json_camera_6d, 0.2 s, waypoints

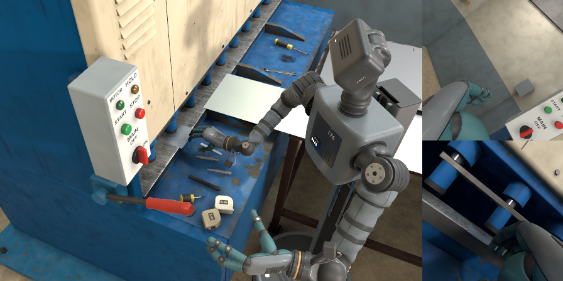R -61 14 1591, -64 27 72, -63 -72 -29, 43, tips 15 18 125, 21 76 125, 4 76 125, -13 76 122, -28 78 109. L 49 191 854, -60 -64 47, 79 -44 42, 96, tips 15 12 123, 21 -106 124, 4 -106 125, -13 -107 122, -28 -104 102. Camera 1200, 1 -70 -72
{"right": {"position": [-0.061, 0.014, 1.591], "rotation": [-0.440, 0.640, -0.630, -0.627, -0.721, -0.294], "gripper": 0.043, "thumb": [0.015, 0.018, 0.125], "index": [0.021, 0.076, 0.125], "middle": [0.004, 0.076, 0.125], "ring": [-0.013, 0.076, 0.122], "little": [-0.028, 0.078, 0.109]}, "left": {"position": [0.049, 0.191, 0.854], "rotation": [0.065, -0.630, -0.774, 0.794, -0.437, 0.423], "gripper": 0.096, "thumb": [0.015, 0.012, 0.123], "index": [0.021, -0.106, 0.124], "middle": [0.004, -0.106, 0.125], "ring": [-0.013, -0.107, 0.122], "little": [-0.028, -0.104, 0.102]}}

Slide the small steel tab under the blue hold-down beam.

{"right": {"position": [-0.072, 0.008, 1.594], "rotation": [-0.440, 0.640, -0.630, -0.627, -0.721, -0.294], "gripper": 0.043, "thumb": [0.015, 0.018, 0.125], "index": [0.021, 0.076, 0.125], "middle": [0.004, 0.076, 0.125], "ring": [-0.013, 0.076, 0.122], "little": [-0.028, 0.078, 0.109]}, "left": {"position": [0.049, 0.191, 0.854], "rotation": [0.066, -0.630, -0.774, 0.794, -0.436, 0.423], "gripper": 0.096, "thumb": [0.015, 0.012, 0.123], "index": [0.021, -0.106, 0.124], "middle": [0.004, -0.106, 0.125], "ring": [-0.013, -0.107, 0.122], "little": [-0.028, -0.104, 0.102]}}
